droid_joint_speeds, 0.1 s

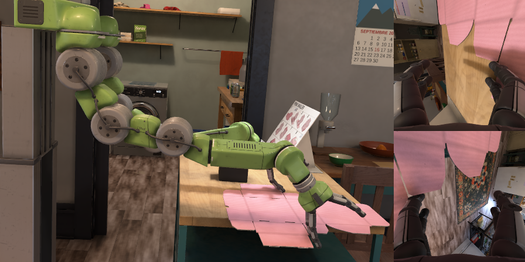R joints 5 31 39 20 19 -57 9, 809 -247 888, 66 0 -75, 75 -1 66, 126, tips 18 -74 147, 18 74 147, -18 74 147, -18 -74 147. L joints -3 17 26 60 13 -58 18, 783 170 914, 81 -1 -58, -58 1 -81, 112, tips 19 64 146, 18 -64 147, -18 -64 147, -18 64 147. Torso joints 696. Base. Camera 328 -1458 1364, 6 98 -18, 100 -5 6

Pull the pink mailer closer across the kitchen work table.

[0.00, -0.01, 0.01, 0.00, 0.00, 0.00, 0.00, 0.00, 0.000, 0.000, 0.000, 0.000, 0.000, 0.000, 0.000, 0.000, 0.000, 0.000, 0.000, 0.000, 0.00, -0.01, 0.00, 0.01, 0.00, 0.00, 0.00, 0.06, 0.000, 0.000, 0.000, 0.000, 0.000, 0.000, 0.000, 0.000, 0.000, 0.000, 0.000, 0.000, 0.000, -0.017, 0.000, -0.01]
